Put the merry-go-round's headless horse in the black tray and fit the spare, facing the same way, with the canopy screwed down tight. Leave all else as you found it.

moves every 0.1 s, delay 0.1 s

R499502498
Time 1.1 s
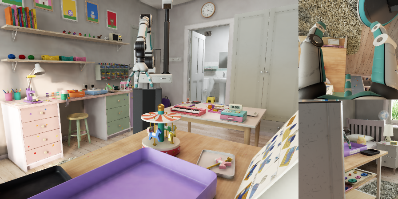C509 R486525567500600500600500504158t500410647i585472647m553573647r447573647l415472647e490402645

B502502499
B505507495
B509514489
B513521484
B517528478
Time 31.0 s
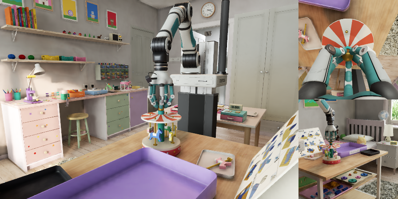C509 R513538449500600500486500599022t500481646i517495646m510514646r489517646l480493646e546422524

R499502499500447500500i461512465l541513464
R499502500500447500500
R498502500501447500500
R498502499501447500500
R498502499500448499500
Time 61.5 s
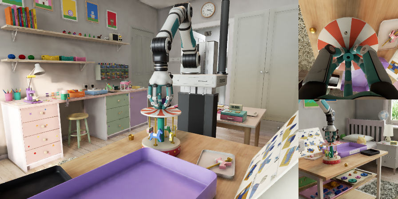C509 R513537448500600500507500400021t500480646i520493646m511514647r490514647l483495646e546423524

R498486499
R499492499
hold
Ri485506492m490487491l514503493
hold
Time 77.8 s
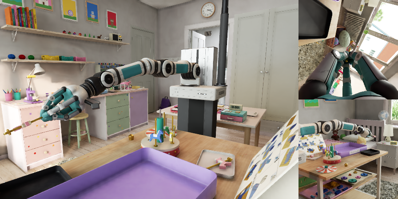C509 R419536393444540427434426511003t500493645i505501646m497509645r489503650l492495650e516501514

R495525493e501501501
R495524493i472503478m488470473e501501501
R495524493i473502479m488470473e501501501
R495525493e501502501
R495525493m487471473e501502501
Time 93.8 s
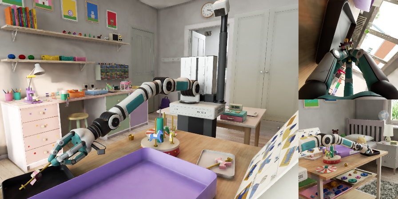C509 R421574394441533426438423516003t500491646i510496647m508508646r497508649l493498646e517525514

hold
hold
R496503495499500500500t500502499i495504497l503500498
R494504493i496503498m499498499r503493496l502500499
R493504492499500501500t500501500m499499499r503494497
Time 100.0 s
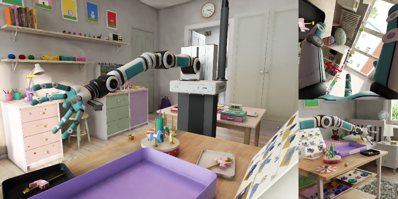C509 R421533393441532426439423515157t500413647i612463629m550569647r449570647l388464629e517487513

R538504504514493501500t500510500m494492500r506492500
R542504504515492501500m494492500r506492500
R538504503514492500500t500505500m494491500r506491500
R523504501510494500500t500505500m493491500r506491500
R510503500506497500500t500507500m493491500r506491500
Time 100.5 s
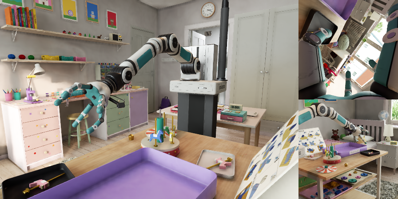C509 R442534396450547428441420489126t500427647i612463629m541556647r458557647l387464629e524464514

R505503499503498500500t500508500m493491500r506491500
R505501497502498500500t500508500m493491500r507491500
R504501497503498500500t500508500m493490500r507491500
R505501498503498500500t500508500m493490500r507491500
R506502500502498500500t500508500m493490496r507491499
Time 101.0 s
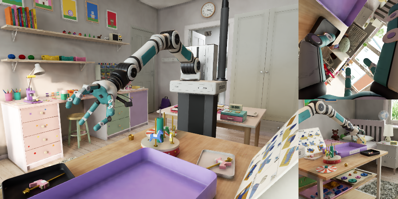C509 R448534396452552429442421481096t500438647i612463629m530542647r468544647l387464629e527461514

R505502500502498501500t500508500m493490492r507491494
Rt500509499m494491488r507491490
Rt500510499m494492490r506491488
Rt500511495m494492494r506492491
Rt500511491m494492497r506492495
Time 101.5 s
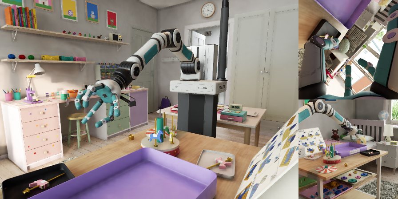C509 R451534396454554430443421477062t500452646i612463629m520527635r479529637l387464629e528459514

Rt500511489m494492499r506491498
Rt500510491m494492500r506491500
Rt500510495m497496500r506492500
Rt500509498m497496500r503496500
Rt500507499r502497499
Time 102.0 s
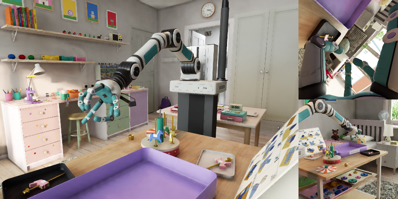C509 R451534396454554430443421477031t500470633i612463629m511516633r488517633l387464629e528459514

R500504503501500499500t500505500
Rt500506500
R498503500500500499500t500505500r501499500
Rt500505500
R501502499501499500500t500503497i499501502m498497497r502497498l500500501
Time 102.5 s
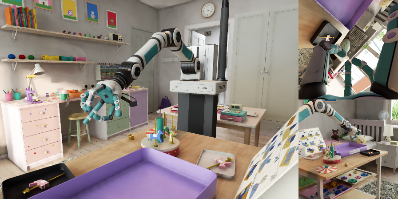C509 R452535397454555430443422477019t500480633i612463629m510514633r490514632l387464629e528458515

R510502501504497501500t500502500i501500500m500499500r500499500
R521502502507494501500r500500501
R530503503511491501500m501501501r499501501
R536503504513489501500
R538503504513488502500
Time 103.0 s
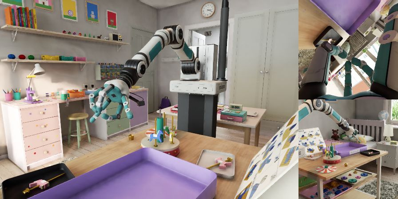C509 R461536398458561432446423465016t500484633i613463629m510513633r490513633l387463629e532453515

R539504503513488502500
R539504503513488501500
R539504503513487500500
R539504504513487501500
R539503503513487501500
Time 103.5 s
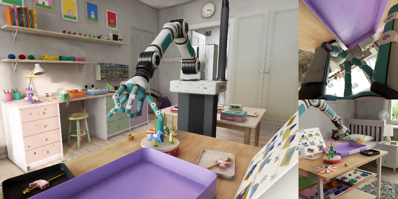C509 R484537401471575440460434437017t500484633i612463630m510513633r490513633l388464630e539445516

R540503503513487500500
R540504503513486500500
R540504503513486500500
R539504503513486500500
R539504503513486499500
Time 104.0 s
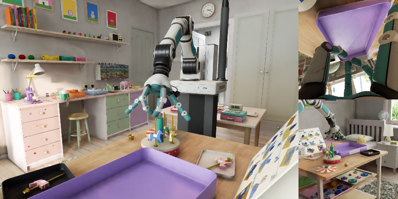C509 R506539404483587454480451415017t500484633i612463630m510513633r490513633l388464630e547442516

R539504503513486499500
R539504503512487499500
R540504503512487499500
R540503503512486499500
R540504503512486499500
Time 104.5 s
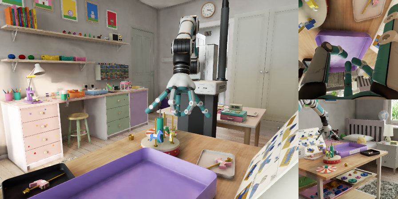C509 R529540407493596472503472404017t500484633i612463630m510513633r490513633l388464630e554443512

R540506502512486499500
R539512502512486499500
R538520501512487499500
R532530500510489499500
R522539499507492499500
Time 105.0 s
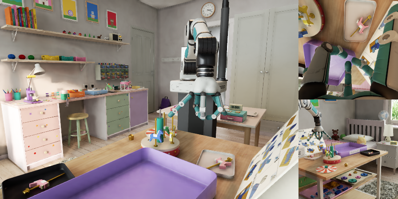C509 R551545410499600493528493404017t500484633i612463630m510513633r490513633l388464630e562451506

R511544498504496499500
R502546496
R498546495
R497545496
R498537497
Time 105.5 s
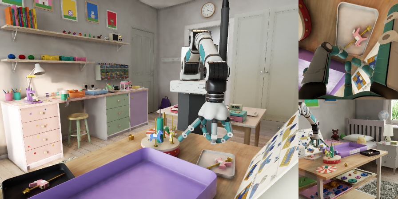C509 R557567409500600500535500406017t500484633i612463630m510513633r490513633l388464630e564466499

R498527497
R499515497
R499507498
hold
hold
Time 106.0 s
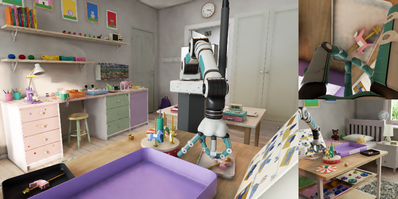C509 R557579409500600500535500406017t500484633i612463630m510513633r490513633l388464630e564473497

R497507497500501500500
R497513496501502500500
R497517495501503500500
R497518495500503500500
R497515496
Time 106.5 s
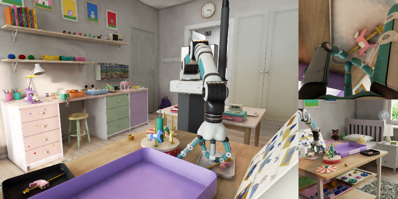C509 R557583408500600500532501405017t500484633i612463630m510513633r490513633l388464630e564478496

R498512497
R499509498
R499509498
hold
hold
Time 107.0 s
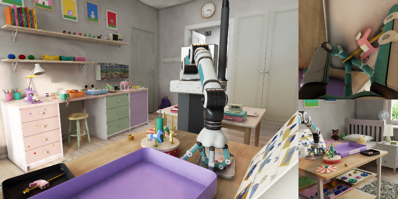C509 R556589408499600500531500405016t500484633i612463630m510513633r490513633l388464630e563482495

R499502498
hold
Rt500502500m499499500r501499500
Rt500505500m497496500r503496500
Rt500505500
Rt500505500m497496500r503496500
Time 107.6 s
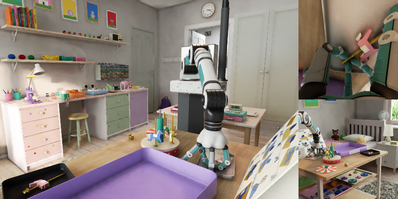C509 R556589408499600500531500405011t500487633i612463630m508511633r492511633l388464630e564482495

Rt500505500m497496500r503496500
Rt500505500m497496500r503496500
Rt500500499m496495500r501500499
Rt500502498m498499498r502498498
Rt500504497i499500500m497498496r503497497
Rt500505497i497501503m497498496r504496497l503501503
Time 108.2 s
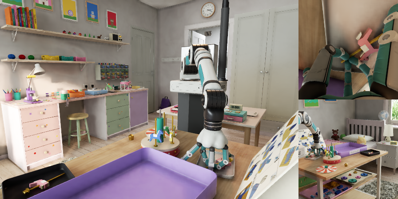C509 R556589408499600500531500405004t500490633i612463630m506507634r493509634l388464630e564482495

Ri496501504l505501504
R499498498i497501502m497497497l505502504
R499493498i498501502r503496496l504501503
R499490497i497501502l506502504
R499490498500501499500i496501503l506502505
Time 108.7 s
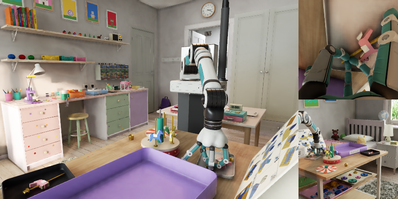C509 R557588408499600500531500405003t500492633i607465634m506507633r493508634l393465634e564481495

R500492501500506499500i497501502r503496497l506502504
R501493505500512500500i497501502
R502496508500515500500i497501502
R503499509500517500500i497501502
R503501509501518500500
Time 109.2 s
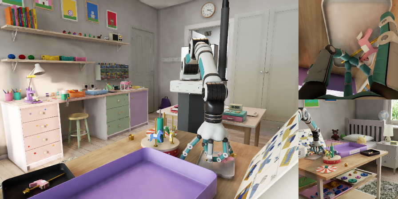C509 R557583410500600500516500401003t500492633i602467638m506507633r493508634l401468639e564474497

R503502509501518500500
R503502509500518500500
R503501510500518499500
R503501510500518499500
R503501509500518500500
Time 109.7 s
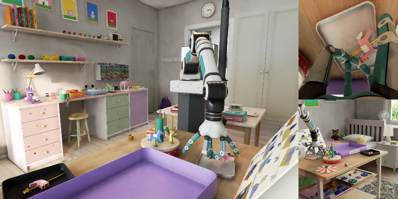C509 R560583416500600500483500402003t500492633i600467639m506507633r493508634l401468639e565467499

R504502509500518500500
R503501510501518500500
R502502510501518500500
R503501510500518500500
R503501510500518500500
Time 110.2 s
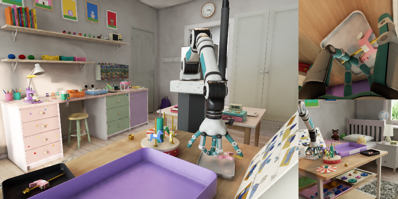C509 R562583422500600500451500413003t500492633i600467639m506507633r493508634l401468639e566461500

R503501509500517500500
R503502510500517499500
R504502510500518499500
R503501510500518500500
R503501510500518500500
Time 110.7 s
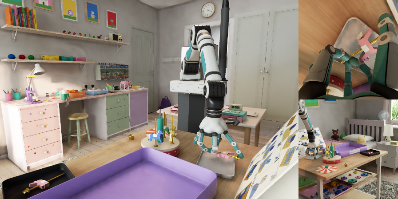C509 R564583428500600500425500434003t500492633i600467639m506507633r493508634l401468639e567456503

R503501510500518500500
R504501510501518500500
R504502510501518500500
R503501510500518500500
R502501510500518500500
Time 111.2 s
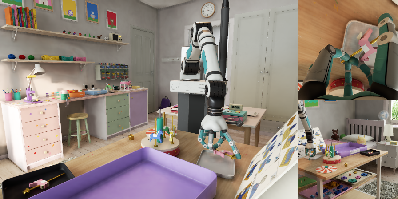C509 R567583434500600500407500463003t500492633i600467639m506507633r493508634l401468639e568452505

R503501510500518500500
R503501510500518500500
R503502510500517499500
R503504509500516499500
R502506507500514500500
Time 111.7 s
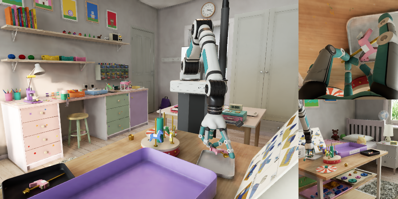C509 R569583440500600500400500496003t500492633i600467639m506507633r493508634l401468639e569448507

R501508504500508500500
R500508501
R499506500
hold
hold
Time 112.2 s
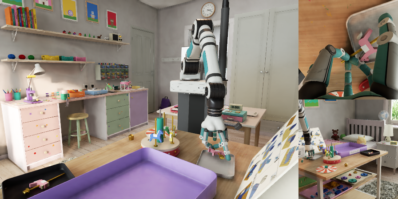C509 R570586442500600500400500509003t500492633i600467639m506507633r493508634l401468639e570449507

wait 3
R499501499
hold
hold
R499501499t500502499m498499499r502498499
Rt500501500m500499500r500499500
Rt500499500m500501500r500501500
Rm501501499r499501499
